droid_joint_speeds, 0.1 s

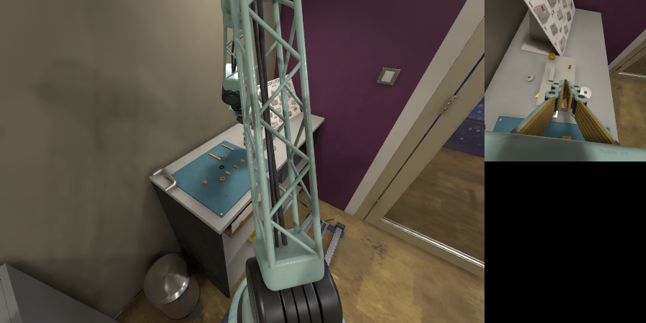R joints 42 30 118 -80 29 120, 506 -645 104, -2 -61 -79, -100 2 1, 6. Torso joints 46. Head -53 39. Camera 31 141 618, 46 -62 -63, -80 -60 0

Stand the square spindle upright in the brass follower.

[0.12, -0.02, -0.25, 1.24, -0.05, -1.30, 1.00, 0.000, 0.00, 0.00]
